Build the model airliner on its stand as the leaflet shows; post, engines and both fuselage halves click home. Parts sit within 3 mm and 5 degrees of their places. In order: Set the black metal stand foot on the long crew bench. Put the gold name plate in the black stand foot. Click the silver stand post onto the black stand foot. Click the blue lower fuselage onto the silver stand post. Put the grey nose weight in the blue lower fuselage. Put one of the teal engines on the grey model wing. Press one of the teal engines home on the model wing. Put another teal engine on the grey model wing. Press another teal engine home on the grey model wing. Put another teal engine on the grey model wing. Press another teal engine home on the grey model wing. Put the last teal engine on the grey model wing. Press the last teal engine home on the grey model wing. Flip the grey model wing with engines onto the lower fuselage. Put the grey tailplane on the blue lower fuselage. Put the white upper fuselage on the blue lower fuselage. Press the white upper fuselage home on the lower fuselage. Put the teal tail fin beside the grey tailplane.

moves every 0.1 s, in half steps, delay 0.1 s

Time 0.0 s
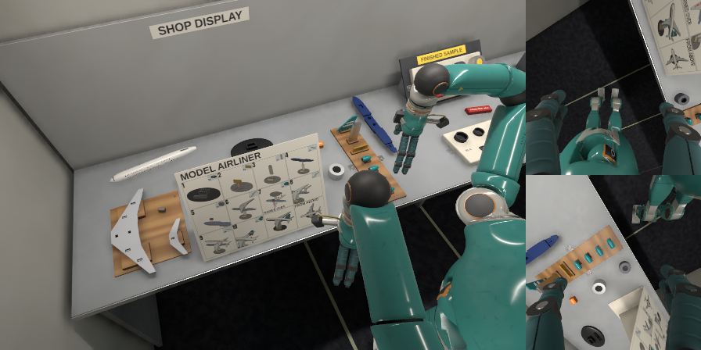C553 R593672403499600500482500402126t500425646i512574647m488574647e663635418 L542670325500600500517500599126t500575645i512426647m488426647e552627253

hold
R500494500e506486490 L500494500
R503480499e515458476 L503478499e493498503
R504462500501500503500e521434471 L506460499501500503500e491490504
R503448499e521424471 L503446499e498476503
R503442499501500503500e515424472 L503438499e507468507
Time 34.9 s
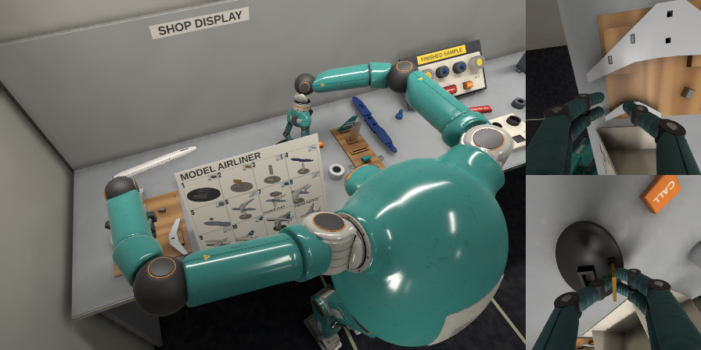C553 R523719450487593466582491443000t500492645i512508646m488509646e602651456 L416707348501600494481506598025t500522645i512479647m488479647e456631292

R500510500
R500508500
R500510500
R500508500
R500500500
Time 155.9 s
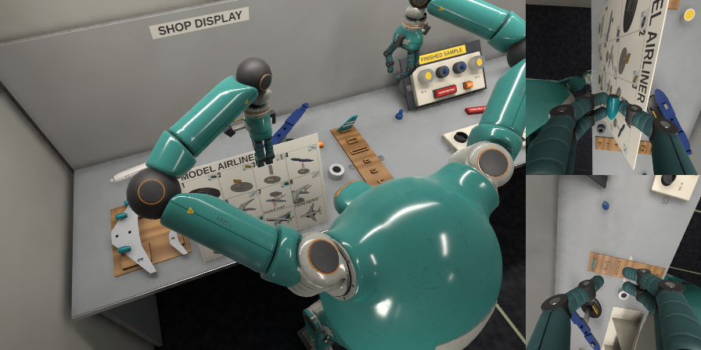C553 R602654470500600500558500418025t500478646i512520646m488520647e661615428 L491656381502600495464505593011t500514645i512485647m488485646e449617329

L403520461
L403526461
L403530461
L405534463
L406538464
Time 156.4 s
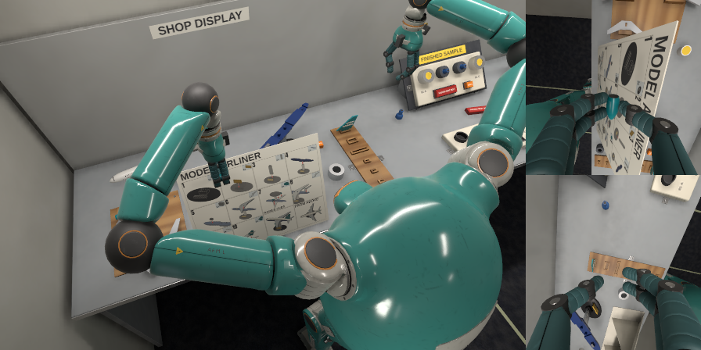C553 R602654470500600500558500418025t500478646i512520646m488520647e661615429 L465662370502600494464506593011t500514645i512485647m488485646e443624307

L409542463499498502500
L409546463
L412548463
L412552463
L413554464
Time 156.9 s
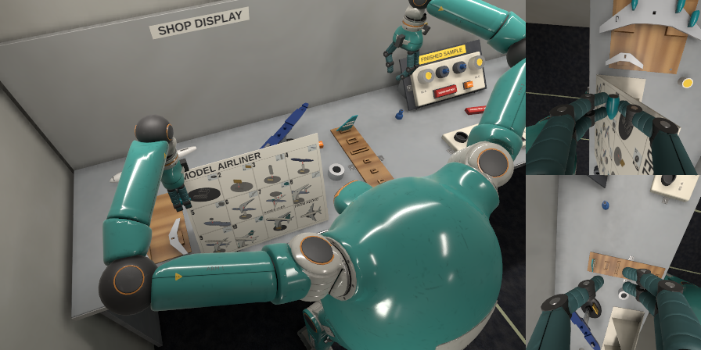C553 R602654470500600500558500418025t500478646i512520646m488520647e661615429 L440675360502600494463507593011t500514645i512485647m488485646e444628292

L416556464
L419558464
L419560464
L421564465500498500500
L422566466e498510503
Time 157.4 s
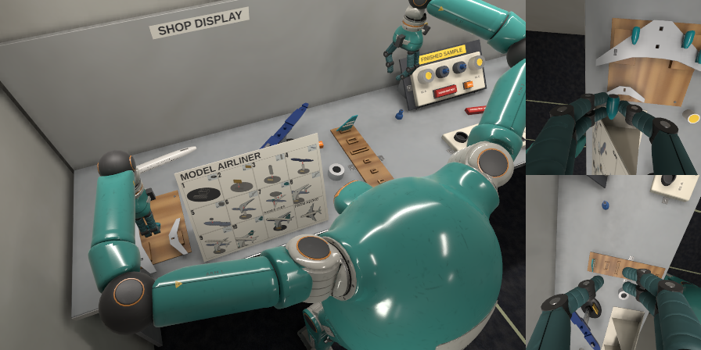C553 R602654470500600500558500418025t500478646i512520646m488520647e661615429 L418690350502600494463506592011t500514645i512485647m488485646e445630286

L428568468e495508509
L438566471e494514508
L450562476
L465560483499500502500
L479548491
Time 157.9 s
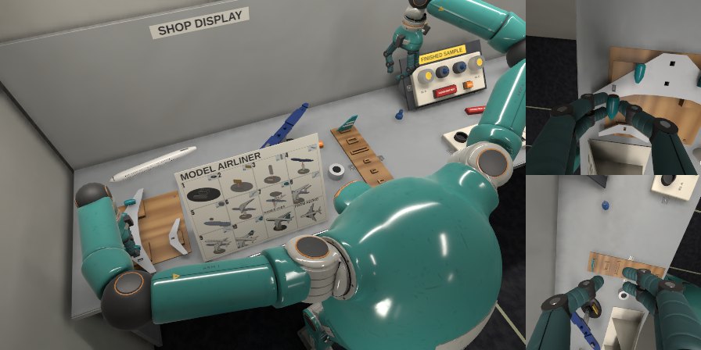C553 R602654470500600500558500418025t500478646i512520646m488520647e661615429 L401708343502600494462507592011t500514645i512485647m488485646e443634288

L491536495
L498524499
L500512500
hold
Lt500485494
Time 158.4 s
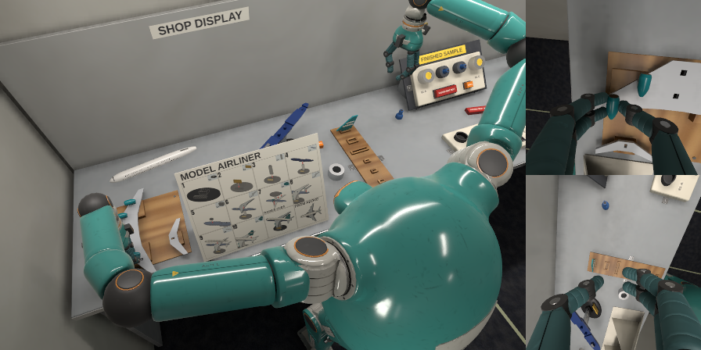C553 R602654470500600500558500418025t500478646i512520646m488520647e661615429 L399715342502600493462507592011t500514645i512485647m488485646e442637289

hold
hold
L500502500
L500506500
L500510500
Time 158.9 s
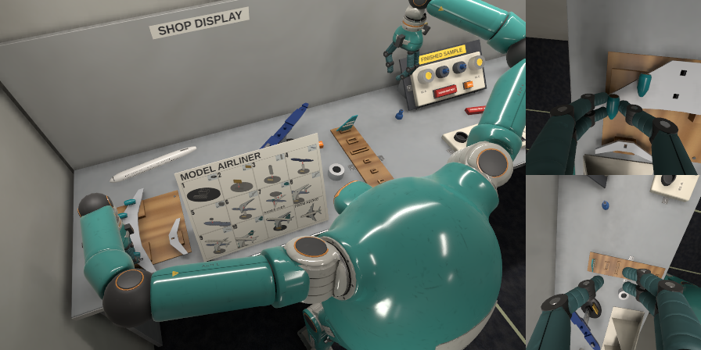C553 R602654470500600500558500418025t500478646i512520646m488520647e661615429 L399716342502600493462507592011t500514645i512485647m488486646e442637289

L501512498501498498500
L501512498
L501512498
L500512500
L500512500502500501500
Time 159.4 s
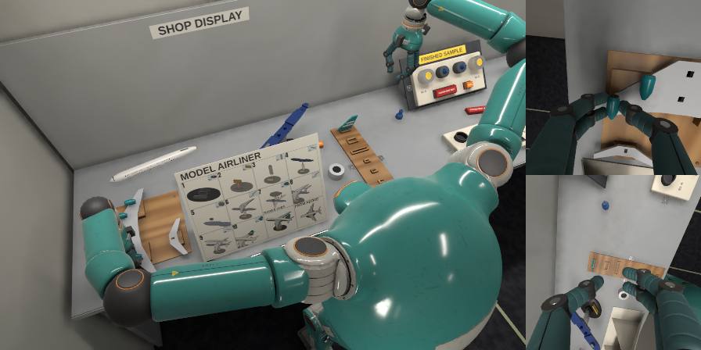C553 R602654470500600500558500418025t500478646i512520646m488520647e661615429 L399719341503600494461507592011t500514645i512485647m488486646e442638290

L500510500
L501510498
L500510500
L500500500
hold
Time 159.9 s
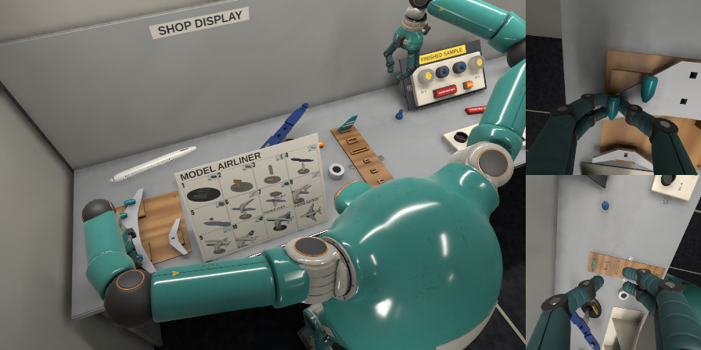C553 R603654470500600500558500418025t500478646i512520646m488520647e661615429 L399720341502600495461505592011t500514645i512485646m488486646e442639290

hold
hold
hold
hold
L502498501
L502496501
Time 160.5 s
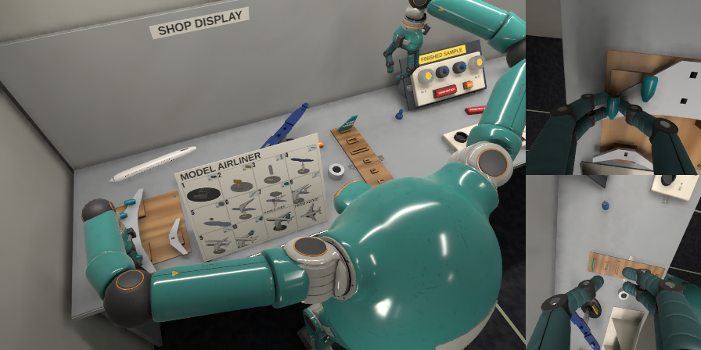C553 R602654470500600500558500418025t500478646i512520646m488520647e661615429 L399720341502600495461506592011t500514645i512485646m488486646e442639290

L499494502
hold
hold
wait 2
L501502498500502500500
hold
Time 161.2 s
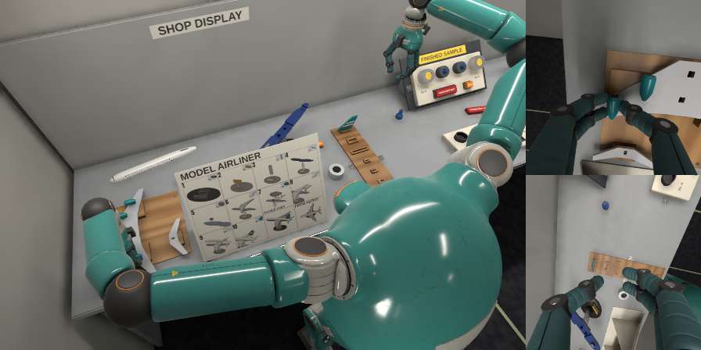C553 R602654470500600500558500418025t500478646i512520646m488520647e661615429 L399719342502600495461506592011t500514645i512486646m488486646e442638290

L500504497499502502500
L498508499
L500510500
L500508500
L500508500
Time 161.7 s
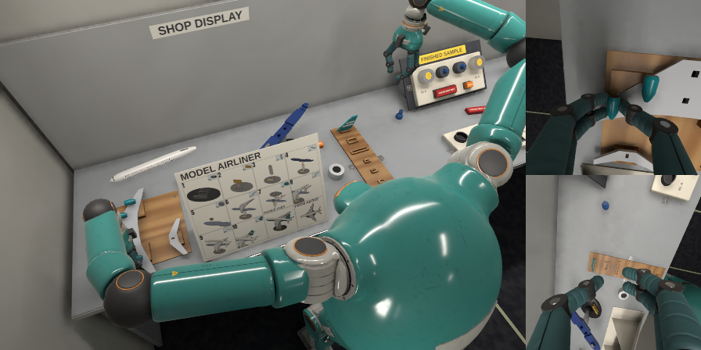C553 R602654470500600500558500418025t500478646i512520646m488520647e661615429 L399721341501600494462506592011t500514645i512486646m488486646e442639290

L500500500
hold
hold
hold
hold
